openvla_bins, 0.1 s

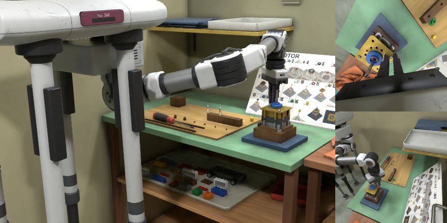R 382 -38 1552, 2 96 28, -25 -26 93, 12. Base. Camera 1309, -2 -96 -27

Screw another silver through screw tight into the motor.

128 128 128 127 89 117 28 128 128 128
